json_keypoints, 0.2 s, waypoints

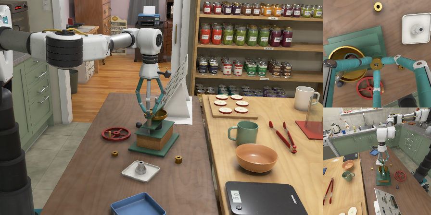R 627 -128 181, 0 0 -100, -92 -39 0, 21, tips 0 -18 198, 13 9 198, -15 8 199. Base. Camera 564 -1395 700, 8 93 -37, 100 -8 3
{"arm": {"points": [626.8, -127.5, 300.8, 645.4, -119.9, 180.7, 607.8, -135.8, 180.8], "thumb": [0.0, -17.7, 198.4], "index": [13.4, 8.7, 198.5], "middle": [-14.8, 8.1, 198.7]}, "base": [0.0, 0.0, 0.000]}

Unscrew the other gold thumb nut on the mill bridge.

{"arm": {"points": [627.3, -127.5, 301.4, 637.2, -118.3, 181.4, 617.1, -137.1, 181.5], "thumb": [0.0, -16.7, 198.3], "index": [13.4, 9.7, 198.5], "middle": [-14.8, 9.1, 198.7]}, "base": [0.1, 0.1, 0.000]}
